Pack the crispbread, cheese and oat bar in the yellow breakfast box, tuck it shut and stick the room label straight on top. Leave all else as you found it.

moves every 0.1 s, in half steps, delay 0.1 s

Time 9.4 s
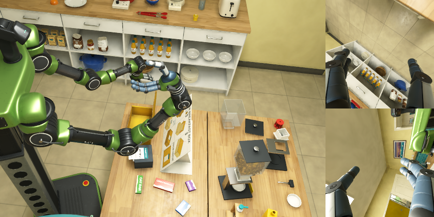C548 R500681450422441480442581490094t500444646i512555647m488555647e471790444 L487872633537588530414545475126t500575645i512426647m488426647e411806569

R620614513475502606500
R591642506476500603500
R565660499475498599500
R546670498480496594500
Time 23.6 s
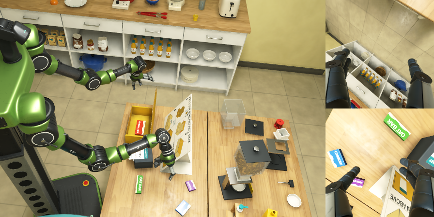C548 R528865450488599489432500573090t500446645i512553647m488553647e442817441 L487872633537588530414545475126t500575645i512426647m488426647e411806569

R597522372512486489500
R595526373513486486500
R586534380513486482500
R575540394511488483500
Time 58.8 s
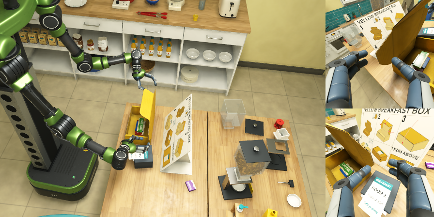C548 R496849492571542557563499422039t500471645i512528647m488528647e391810485 L503847601566535433425524439054t500536645i512465647m488465647e396822629

R507498514499492498500 L526518527481498546500
R505498509499494498500 L513510516490498528500
hold
hold
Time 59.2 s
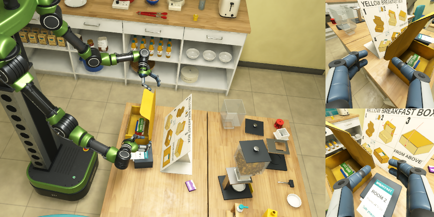C548 R497850494569542559566498425039t500471645i512528647m488528647e393808484 L507849605558542430422503437054t500536645i512465647m488465647e405817632

hold
L497498499500500500500
R498498501
R500498509 L500498491499500498500t500495501i500505500m500505500
R506498524501500497500 L503498476
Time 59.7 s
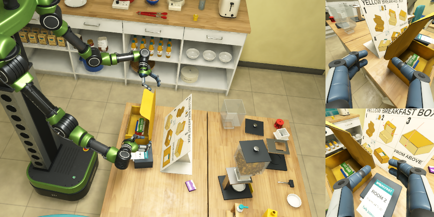C548 R497850494569542559566498425039t500471645i512528647m488528647e393808484 L507849605558542430422502437054t500536645i512465647m488465647e405817632

R509498543500500496500 L503500455498500496500t500495500i500505500m500506500
R513498559 L502500440500500496500t500497499m500503499
R514498569 L501498429t500489497i500509498m500509498
R512498575501502497500 L498496424t500496499i500503499m500503499
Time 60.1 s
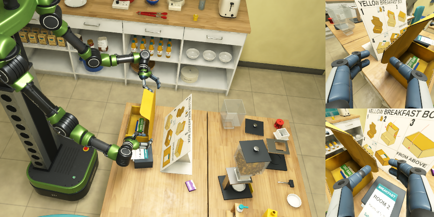C548 R499850501570541559566496425039t500471645i512528647m488528647e393809488 L508850598559541430422503437042t500530645i512470647m488471646e404817629

R512498575501506497500 L498496424499494498500t500491498i500507499m500507499
R509498572502516499500 L496498425499486498500t500504502i500498501m500497501
R502498560502532499500 L492498438498470501500i500497501m500497501
R491498539503550501500 L486498460498450501500
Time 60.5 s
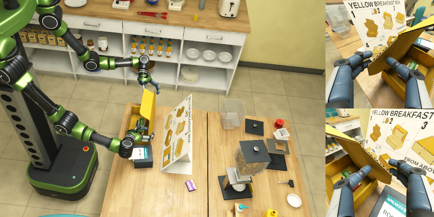C548 R502850513573540555562496421039t500471645i512528647m488528647e388814495 L508850585562540433425504434033t500525645i512475646m488475646e399821624

R482498521504568500500 L479498482496434502500
R476496510504580500500 L474498493496420500500t500501500
R472496508506586499500 L472498499495414498500
R472496508505590497500 L472498499495410498500
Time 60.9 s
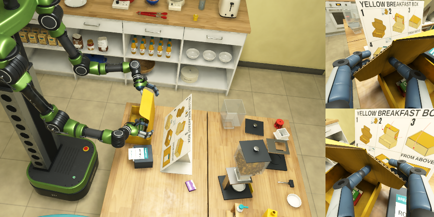C548 R500850516588541525529498404040t500471645i512528647m488529647e369825504 L506850582582541459454502411040t500529646i512472646m488471647e379828619

R474498507505588497500t500500501m500498499 L474498498495410498500
R477498508504582498500 L475498495495416498500
R481496510504570495500 L478494493495428496500m500502500
R487494509502554495500 L485492492495444496500
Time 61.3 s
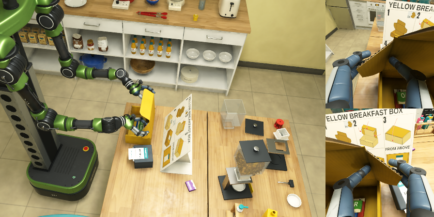C548 R497850516589541483481500402041t500471646i512528647m488529646e356829511 L502851583591542501501500400041t500529646i512472646m488471647e366830617

R491494509502538495500 L489492492497464495500
R494494506m500498500 L493492495498480496500m500503499
Rt500500499
hold
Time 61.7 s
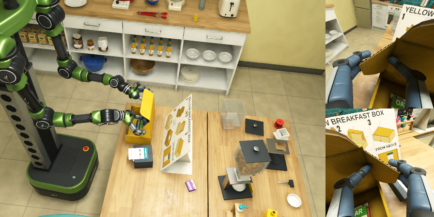C548 R495850517585540465462502408040t500471646i512528647m488529646e355829512 L501850582590540519521498402040t500529646i512472646m488471647e365830617

Rm500497500 L497498499t500500499m500503500
hold
Rt500504500i500495500m500499500 Lt500496500i500504500m500501500
R495498507i500494500 L494498494i500505500m500500499
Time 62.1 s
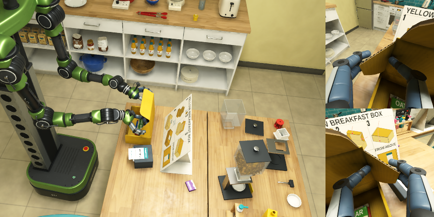C548 R495850517585539465461502408040t500471645i512528647m488529647e355829512 L501850582590540520522498403040t500529645i512472646m488471647e365830617

R493498513500498500500t500504501i500494500m500500499 L489498488500502500500t500496501i500505500m500499500
R490498519500496500500t500504501i500494500m500499500 L486498482500504500500t500496500i500505500
R489500522500494500500t500505500i500498500m500499500 L485500481500506500500t500495500i500505500m500500501
R487500523500490500500t500506500i500500499m500499500 L485500481500508500500t500495500i500499500m500501500
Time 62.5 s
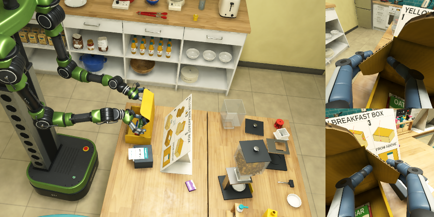C548 R494850519585539466462502407032t500477646i512521647m488530647e354829512 L500850580590540518521498402033t500523646i512478647m488469647e364830617

R487500523500488500500t500506500m500499500 L483500482500512500500t500495500i500499500
R489500522498484501500t500506500 L483500482502516499500t500495500
R488500520498480501500t500506500m500499500 L483500482503520501500t500495500
R488500520498476501500t500506500i500500501m500499500 L484500483501526502500t500495500m500501500
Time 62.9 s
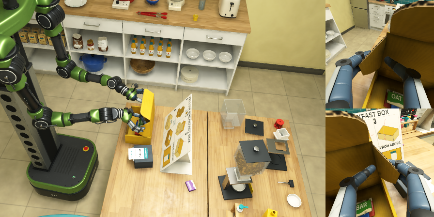C548 R493850523588540472469501405026t500484646i512523647m488531647e352829512 L497850577591540512514499401028t500517646i512476647m488468647e362830617

R488498520500470500500t500506500i500499500 L486500482501530502500t500495500
R490498519499464503500t500506500i500499500 L487498484501534502500t500495500i500502500
R491498516499462503500t500506500i500498499 L487498484501538502500t500495500i500502499
R491498514499466503500t500503498i500494498m500497499 L491498487501534502500t500495500
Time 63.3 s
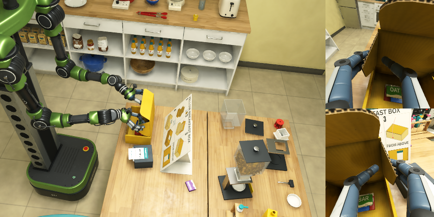C548 R491850526591540487486500401021t500491646i512527648m488531647e352829511 L495850574591541497497500400024t500511646i512472648m488469647e362830618

R494498510501474502500t500507496i500489497m500492498 L493498490499528503500t500495500i500503499
R497498506501484502500t500512493i500483496m500488497 Lt500494497i500509498m500506499
Rt500514492i500481495m500487497 L496496497t500489493i500515496m500512497
R497498504t500509494 Lt500486491i500519495m500515496
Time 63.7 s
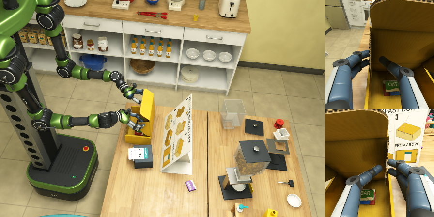C548 R491850528591541500500500400004t500501641i512522646m488521645e353829510 L494850573590542484483499401015t500504644i512472647m488472646e363830618

R496498502500498500500t500508496i500483495m500493498
R496498502 Lt500492496i500516495m500508498
Lt500493497m500506499
Rt500508496m500493498 Li500517496
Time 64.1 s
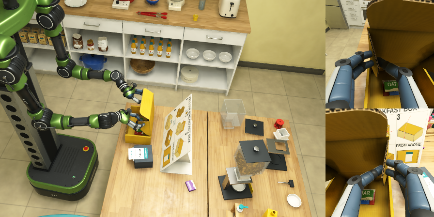C548 R490850528591541501501500400000t500503640i512521646m488519644e353829510 L494850573589542484482499402002t500497640i512477646m488481645e363830618

Ri500483495 Lt500492496i500517495m500506498
Lm500507498
Ri500482494 Li500518495
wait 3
R488504499499498498500t500507497i500484495m500495499 L489504501501502497500t500493497i500516495m500506499
R478510498499498494500t500506497i500485495 L480510504501504493500t500494497i500515495m500505499
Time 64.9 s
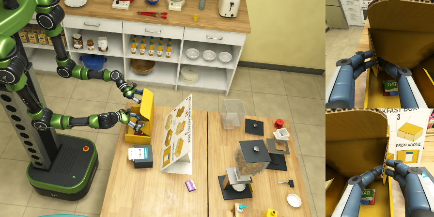C548 R490850528591541501501500400000t500503641i512521647m488518644e353829510 L494850573589542484482499402001t500497641i512477647m488481645e362830618

R468518499500496491500t500505497m500496499 L469518505500504491500m500504499
R463524499501496488500t500504498i500486496 L464524505499504489500t500495498i500514496
R460530501501496488500m500497499 L460528505499504489500i500513496m500503499
R460534501501496488500i500487496 L460534505498506488500t500496498
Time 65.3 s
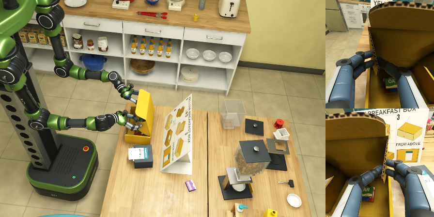C548 R485853528593536503503500400000t500502642i512520647m488518645e347830510 L489853574591536482480500402001t500498642i512478646m488481645e357830619

R461540503500496487500t500505497m500496499 L462540504498506488500t500494497i500514496m500504499
R463544504500494487500m500497499 L463544504497506486500
R465548503500494487500 L466548504496506488500i500513497m500503499
R468550499501494488500 L469550505496506488500
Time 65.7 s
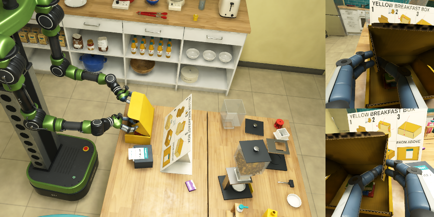C548 R479859528596528506506500400000t500501642i512520646m488518644e342830510 L483859574593528478477500403001t500498642i512478646m488482645e351830620

R473550496501494488500t500506497i500488497m500498500 L473552510496506488500
R476550493501496488500 L477552512498506488500i500512497
R480548492501496488500i500489497 L481550512498504488500
R485544492502496490500 L486544512497504490500
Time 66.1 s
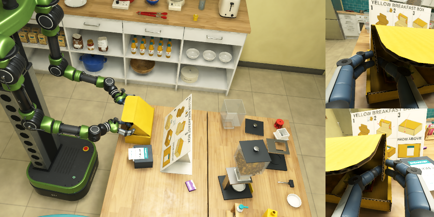C548 R475866527597521508508500400000t500501642i512519646m488518645e340830510 L479866576594521475474500403000t500498642i512480646m488482645e349830620

R490530494501496493500t500507497m500497499 L490530507
Ri500491498
R497508499m500496499 L498508501t500493496i500509498
Ri500491498
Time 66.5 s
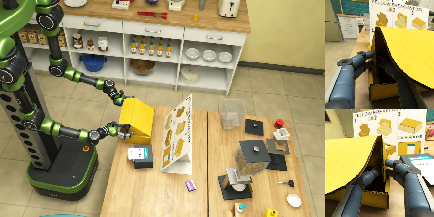C548 R474870526598517510510500401000t500502642i512518646m488519645e340830510 L478870577595518474473499404000t500498642i512481646m488481645e350830620

Rt500507496m500495498
hold
R499500498t500504498i500495499m500497499 Lt500496498i500504499m500502499
Rt500500501i500499500m500500501 L498500501t500501500i500501500m500501500
